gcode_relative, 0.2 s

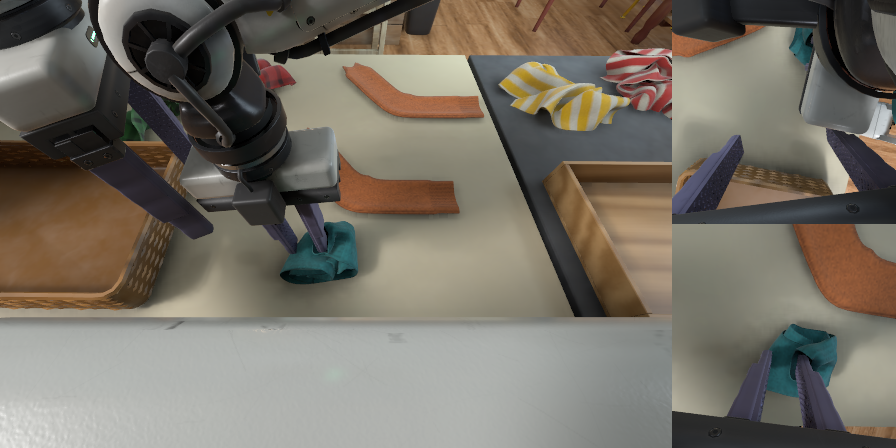R 297 41 821, 0 -16 -99, -1 -99 16, 30. L 326 163 900, 0 -14 -99, -94 -33 5, 100. Base. Head 0 60. Camera 137 0 1145, 50 0 -87, 0 -100 0

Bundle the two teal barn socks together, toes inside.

T1 G91 G1 X1.3 Y-0.4 Z18.2 A2.1 B0.0 C0.0 S31.3
